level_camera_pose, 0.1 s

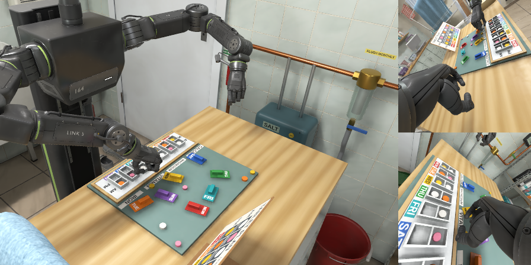R -120 655 732, -1 100 0, 88 1 47, 9, tips 14 24 91, 15 55 91, 6 36 60, -8 34 53, -18 34 47. L 143 567 1023, 0 100 0, 12 0 99, 10, tips 15 -24 91, 15 -55 92, 5 -36 62, -8 -34 55, -18 -33 50. Base. Camera 699, 3 57 82, 100 -5 0
R470664433499600500588501547009t500500500i500500500m500500500r500500500l500500500 L536642506500600500512500599010t500500500i500500500m500500500r500500500l500500500 B500500500

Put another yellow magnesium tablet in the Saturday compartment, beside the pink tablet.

R474667426500600500586500551009i499500500m500500501l500500501 Lt500501500i500501500
